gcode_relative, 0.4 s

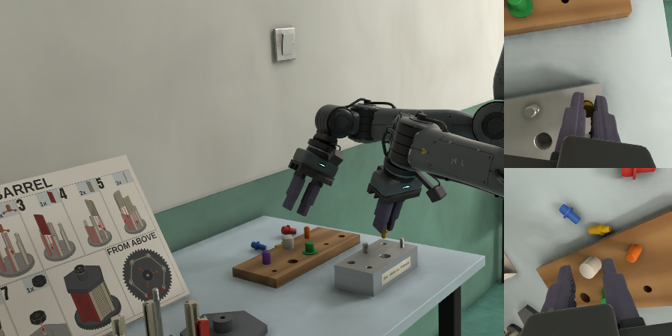R 553 -181 98, 41 30 -86, -64 -57 -51, 31. L 358 -96 89, 28 -29 -91, -73 -68 0, 11. Base. Camera 289 1142 490, 26 -94 -21, -97 -25 -7

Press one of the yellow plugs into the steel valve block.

T1 G91 G1 X13.5 Y-27.1 Z-5.6 A5.6 B9.7 C-30.9 S30.7
T2 G91 G1 X0.0 Y0.0 Z0.0 A0.0 B0.0 C0.0 S0.1
